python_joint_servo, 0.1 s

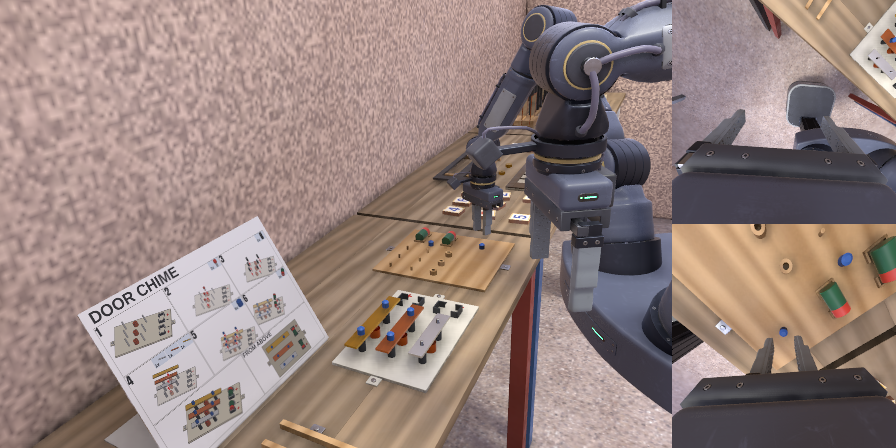R joints 63 23 5 114 -25 28 -63, 237 -507 61, 0 1 -100, 42 -91 0, 29. L joints -11 -4 -10 102 -21 83 3, 349 302 359, 0 0 -100, 0 -100 0, 110. Torso joints 584. Base. Camera 561 829 651, 5 -92 -38, -100 -1 -9
right.servo_j([1.103, 0.396, 0.083, 1.993, -0.443, 0.493, -1.105])
right.gripper.move(0.029)
left.servo_j([-0.184, -0.062, -0.176, 1.772, -0.363, 1.443, 0.058])
left.gripper.move(0.110)
torso.move(0.584)
base.move(0.000, 0.000, 0.000)

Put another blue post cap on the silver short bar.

right.servo_j([1.097, 0.410, 0.074, 1.991, -0.454, 0.479, -1.096])
